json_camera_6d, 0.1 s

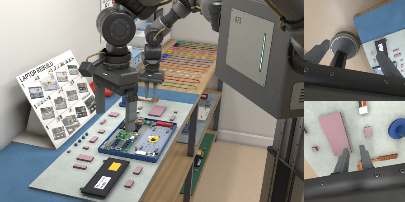R -6 -23 1935, -4 93 37, -96 -14 24, 25. L -85 36 964, -4 93 37, -62 -31 72, 110. Base. Camera 766, 4 -93 -37
{"right": {"position": [-0.006, -0.023, 1.935], "rotation": [-0.279, 0.343, -0.897, -0.959, -0.142, 0.244], "gripper": 0.025}, "left": {"position": [-0.085, 0.036, 0.964], "rotation": [-0.785, 0.198, -0.587, -0.618, -0.312, 0.721], "gripper": 0.110}, "base": [0.000, 0.000, 0.000]}

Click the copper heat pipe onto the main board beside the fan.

{"right": {"position": [0.007, -0.044, 1.993], "rotation": [-0.279, 0.347, -0.895, -0.959, -0.144, 0.244], "gripper": 0.025}, "left": {"position": [-0.085, 0.037, 0.963], "rotation": [-0.785, 0.198, -0.587, -0.618, -0.312, 0.722], "gripper": 0.110}, "base": [0.000, 0.000, 0.000]}
